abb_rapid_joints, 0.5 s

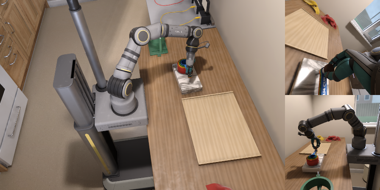R joints -58 49 -46 76 7 94 133, 449 141 130, 1 0 -100, -48 -88 0, 21, tips 12 20 105, 17 54 105, 3 53 105. Torso joints 577. Base. Camera 187 -777 1131, -2 62 -78, 99 -10 -10
MoveAbsJ [-57.8,49.4,-45.8,75.5,7.2,93.9,133.1], vmax, fine, tool0;
g_MoveTo 21.2;
Set_thumb [12.4,20.1,104.6];
Set_index [17.5,54.2,105.4];
Set_middle [3.4,53.5,105.0];
Set_torso [577.0];
Set_base [0.0,0.0,0.0];

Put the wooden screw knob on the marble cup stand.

MoveAbsJ [-65.3,42.2,-45.6,87.6,-3.7,79.1,119.9], vmax, fine, tool0;
g_MoveTo 26.8;
Set_thumb [12.0,16.6,104.8];
Set_index [17.8,57.5,105.7];
Set_middle [3.3,56.7,105.1];
Set_base [0.1,-0.1,0.0];
